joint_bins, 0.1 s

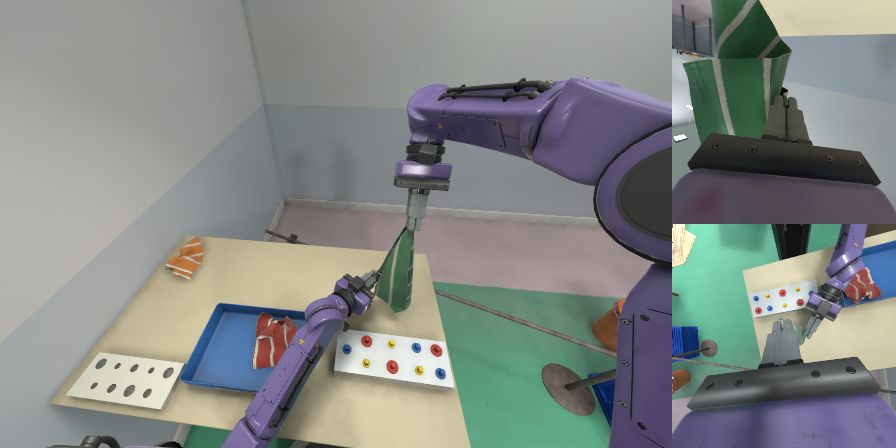R joints 146 -1 16 72 49 -129 67, 473 -137 1215, -49 4 -87, 9 100 0, 2. L joints -5 -3 146 112 -161 -42 -2, 500 -85 970, 74 -62 -27, 64 77 0, 6. Torso joints 816. Base. Head 3 44. Camera 132 4 1536, 72 4 -70, 5 -100 0

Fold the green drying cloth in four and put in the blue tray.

128 128 129 127 127 126 126 1 130 130 129 130 134 123 129 13 128 128 128 128 128 128
